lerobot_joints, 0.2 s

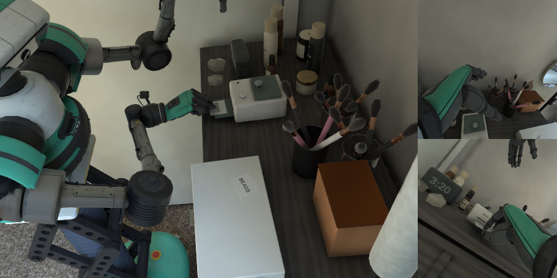R joints 68 -1 -104 102 -24 -98 97, 419 180 21, 78 13 -61, 60 10 79, 0, tips 15 40 125, 16 56 126, 6 44 73, -10 40 65, -21 39 59. L joints 62 27 -2 104 55 -91 53, 537 185 352, 28 -75 -60, -96 -19 -22, 96, tips 15 12 123, 21 -106 124, 4 -106 125, -13 -107 122, -28 -104 102. Torso joints 384. Camera 464 -636 756, -5 68 -73, 99 -3 -10
{"right_j1.pos": 67.7, "right_j2.pos": -1.2, "right_j3.pos": -103.9, "right_j4.pos": 102.1, "right_j5.pos": -24.1, "right_j6.pos": -98.3, "right_j7.pos": 97.3, "right_grip.pos": 0, "right_thumb_x.pos": 15.4, "right_thumb_y.pos": 39.8, "right_thumb_z.pos": 124.7, "right_index_x.pos": 16.1, "right_index_y.pos": 55.9, "right_index_z.pos": 125.8, "right_middle_x.pos": 6.3, "right_middle_y.pos": 43.8, "right_middle_z.pos": 72.7, "right_ring_x.pos": -9.8, "right_ring_y.pos": 40.4, "right_ring_z.pos": 64.6, "right_little_x.pos": -21.4, "right_little_y.pos": 39.0, "right_little_z.pos": 58.6, "left_j1.pos": 61.7, "left_j2.pos": 26.7, "left_j3.pos": -1.7, "left_j4.pos": 103.6, "left_j5.pos": 55.2, "left_j6.pos": -91.1, "left_j7.pos": 52.5, "left_grip.pos": 100, "left_thumb_x.pos": 15.1, "left_thumb_y.pos": 12.0, "left_thumb_z.pos": 123.1, "left_index_x.pos": 21.1, "left_index_y.pos": -105.7, "left_index_z.pos": 124.2, "left_middle_x.pos": 4.0, "left_middle_y.pos": -106.2, "left_middle_z.pos": 125.3, "left_ring_x.pos": -12.5, "left_ring_y.pos": -106.9, "left_ring_z.pos": 121.5, "left_little_x.pos": -28.1, "left_little_y.pos": -104.4, "left_little_z.pos": 102.2, "t1.pos": 383.9}

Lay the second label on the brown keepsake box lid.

{"right_j1.pos": 68.1, "right_j2.pos": -0.6, "right_j3.pos": -103.5, "right_j4.pos": 102.8, "right_j5.pos": -23.9, "right_j6.pos": -97.7, "right_j7.pos": 96.9, "right_grip.pos": 0, "right_thumb_x.pos": 16.3, "right_thumb_y.pos": 50.9, "right_thumb_z.pos": 120.6, "right_index_x.pos": 18.3, "right_index_y.pos": 43.4, "right_index_z.pos": 121.3, "right_middle_x.pos": 6.3, "right_middle_y.pos": 43.8, "right_middle_z.pos": 69.8, "right_ring_x.pos": -9.8, "right_ring_y.pos": 40.3, "right_ring_z.pos": 61.7, "right_little_x.pos": -20.3, "right_little_y.pos": 39.5, "right_little_z.pos": 56.0, "left_j1.pos": 61.7, "left_j2.pos": 26.7, "left_j3.pos": -1.7, "left_j4.pos": 103.6, "left_j5.pos": 55.2, "left_j6.pos": -91.0, "left_j7.pos": 52.5, "left_grip.pos": 100, "left_thumb_x.pos": 15.0, "left_thumb_y.pos": 12.0, "left_thumb_z.pos": 123.1, "left_index_x.pos": 21.1, "left_index_y.pos": -105.6, "left_index_z.pos": 124.2, "left_middle_x.pos": 4.0, "left_middle_y.pos": -106.2, "left_middle_z.pos": 125.3, "left_ring_x.pos": -12.6, "left_ring_y.pos": -106.9, "left_ring_z.pos": 121.5, "left_little_x.pos": -28.1, "left_little_y.pos": -104.4, "left_little_z.pos": 102.2, "t1.pos": 384.0}
